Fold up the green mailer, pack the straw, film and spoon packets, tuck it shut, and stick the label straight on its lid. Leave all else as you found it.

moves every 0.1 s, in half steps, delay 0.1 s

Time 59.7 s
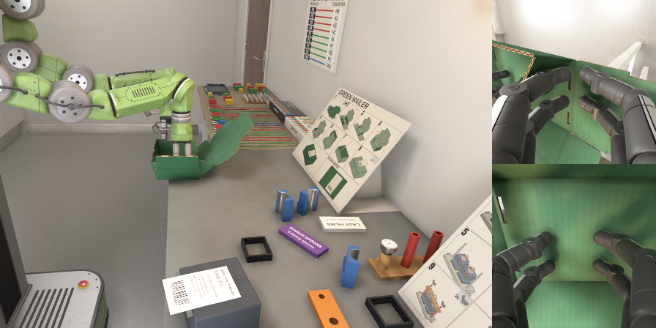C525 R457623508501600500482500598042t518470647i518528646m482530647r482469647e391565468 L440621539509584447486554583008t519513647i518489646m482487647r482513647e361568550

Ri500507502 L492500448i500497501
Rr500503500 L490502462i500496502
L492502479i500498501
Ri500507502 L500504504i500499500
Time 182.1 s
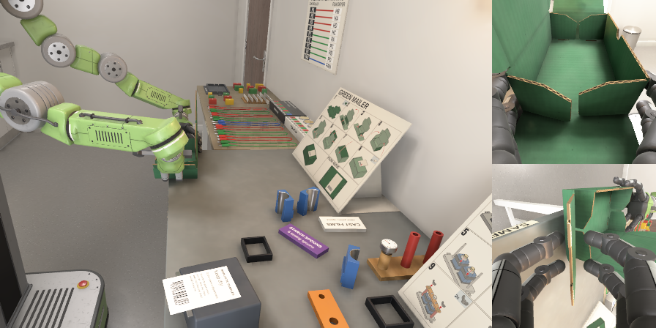C525 R457607471491562578492422562018t518484647i518517647m482518647r482482647e387559435 L450619538514530406401502486126t518573643i518430648m482429648r482582640e384558567

Rt500506500i500495500m500494500r500505500
Rt500506500i500495500m500494500r500505500
Rt500506500i500495500m500494500r500505500
Rt500505500i500495500m500494500r500505500
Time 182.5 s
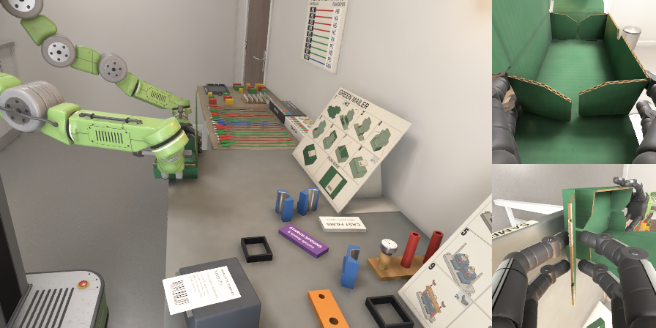C525 R457607471491562578492422562003t518492647i518511647m482510647r482489647e387559435 L450619538514530406401502486126t518573643i518431647m482429648r482582640e384559567

Rt500501500i500495500m500499500r500505500
Rt500503498i500498499m500497498r500502499
Rt500514493i500484492m500482491r500515492 Lt499498501
Rt500523487i500471482m500469481r500528482
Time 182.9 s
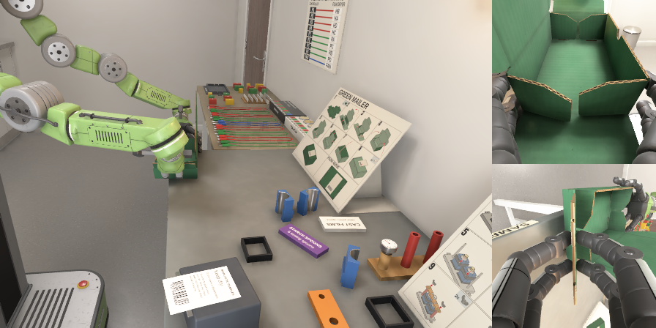C525 R457607471491562578492422562000t518494647i518508647m482508647r482493646e387559435 L450619538514530406401502486126t518573643i518431647m482429648r482582640e384558567

Rt500529482i500463474m500462473r500535475
Rt500528482r500534476
Rm500463474r500533477
Lt500498500
R498498501498500501500 Lt500495501
R501490511486498498500 Lt501498500
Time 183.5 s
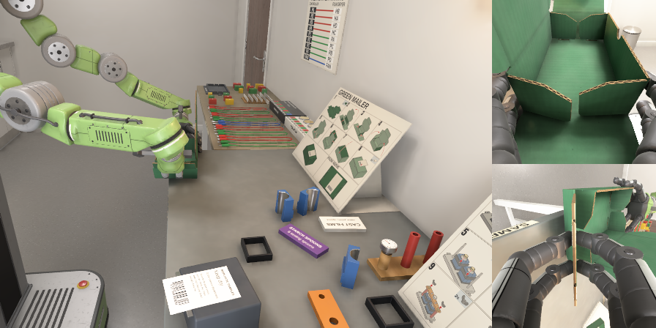C525 R457607471491562578492422562000t518495646i518507646m482507646r482495645e387559436 L450619538514530406401501486126t518573643i518431647m482429648r482582640e384558567

R502482521472498498500
R503478530464496495500
R503478532462496496500
R503480534464496495500 Li500504501
